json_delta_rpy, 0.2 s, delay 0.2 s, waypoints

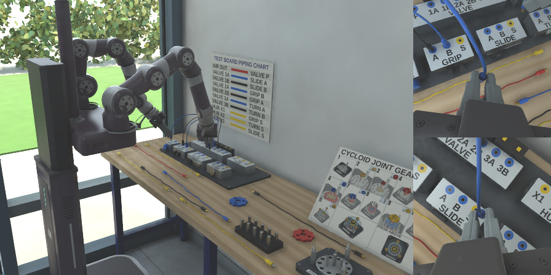R 555 -93 865, 36 31 -88, 73 -68 5, 12. L 433 81 896, 54 -32 -78, -53 -85 -2, 12. Base. Camera -550 -1593 1517, 56 77 -31, 81 -59 1

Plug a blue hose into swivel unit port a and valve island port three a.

{"right": {"position": {"x": 87.0, "y": 23.1, "z": -18.6}, "rotation": {"roll": 7.4, "pitch": -4.4, "yaw": -3.3}, "grip": 0.00}, "left": {"position": {"x": -1.4, "y": 28.1, "z": -3.9}, "rotation": {"roll": -3.1, "pitch": -1.7, "yaw": 6.0}, "grip": 0.00}, "base": {"forward": 0.2, "left": -0.1, "turn_left": 0.0}}
